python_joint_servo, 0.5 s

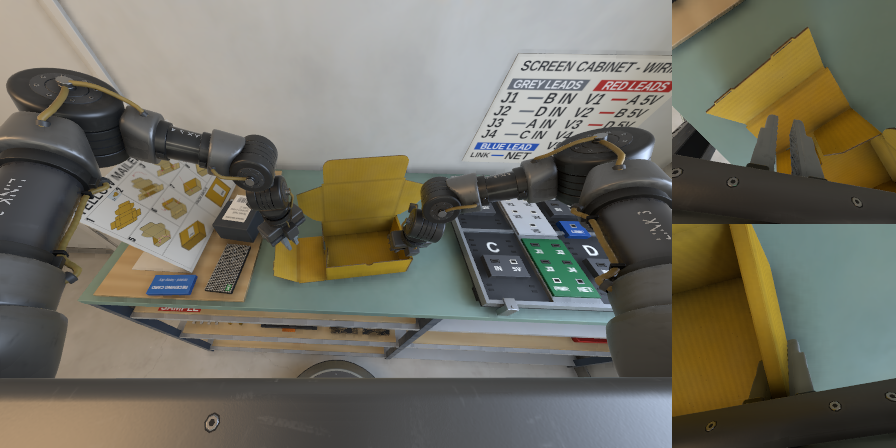R joints 89 28 -122 108 -52 -26 -22, 511 -207 21, 29 3 -96, 11 -99 0, 10. L joints 99 19 -118 109 -60 -2 44, 478 130 102, 4 -8 -100, 72 -69 8, 15. Torso joints 818. Base. Head 0 52. Camera 120 2 647, 62 0 -79, 0 -100 0
right.servo_j([1.549, 0.495, -2.138, 1.885, -0.915, -0.460, -0.377])
right.gripper.move(0.010)
left.servo_j([1.730, 0.334, -2.052, 1.906, -1.041, -0.028, 0.773])
left.gripper.move(0.015)
torso.move(0.818)
base.move(0.000, 0.000, 0.000)
head.move(-0.001, 0.908)

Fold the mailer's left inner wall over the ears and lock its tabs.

right.servo_j([1.506, 0.506, -2.152, 1.866, -0.847, -0.538, -0.436])
right.gripper.move(0.009)
left.servo_j([1.727, 0.515, -2.164, 1.945, -0.910, -0.039, 0.006])
left.gripper.move(0.000)
torso.move(0.817)
